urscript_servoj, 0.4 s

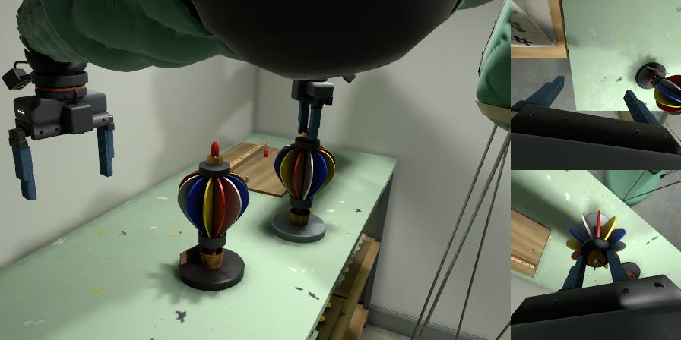R joints 87 24 -112 123 74 -73 -137, 522 45 264, 0 0 -100, -86 51 0, 40. L joints -3 81 -9 112 77 -82 23, 579 620 291, 0 0 -100, 0 -100 0, 110. Torso joints 927. Base. Camera 14 948 547, 55 -76 -35, -80 -60 6
servoj([1.5128, 0.4188, -1.9474, 2.1502, 1.2876, -1.2671, -2.3934]) # right
rq_move(163) # right
servoj([-0.0595, 1.4060, -0.1512, 1.9484, 1.3365, -1.4359, 0.3974]) # left
rq_move(0) # left
set_torso([0.927])
set_base([0.000, 0.000, 0.0000])

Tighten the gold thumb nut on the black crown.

servoj([1.5352, 0.4095, -1.9708, 2.1512, 1.2980, -1.2456, -2.6876]) # right
rq_move(255) # right
servoj([-0.0586, 1.4055, -0.1515, 1.9487, 1.3362, -1.4365, 0.3976]) # left
set_base([0.000, 0.000, -0.0002])
